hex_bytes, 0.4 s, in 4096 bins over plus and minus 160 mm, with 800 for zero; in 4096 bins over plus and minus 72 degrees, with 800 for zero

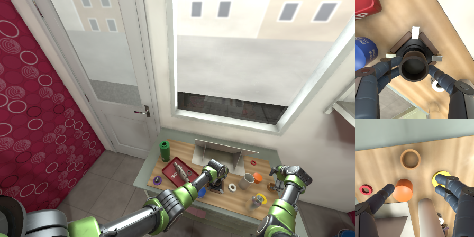R 622 861 355, -1 100 0, -29 -1 -96, 75, tips 0 -47 145, 12 45 147, -12 46 146. L 271 895 379, 0 100 0, 89 0 45, 45, tips 0 31 145, 12 -30 146, -12 -32 146. Base. Camera 982, 0 66 75, 100 0 0

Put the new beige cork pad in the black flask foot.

90F7BB99B8037FC865661800800800800800800800800800800800800800800800C2E800800800800800800800800800800800800
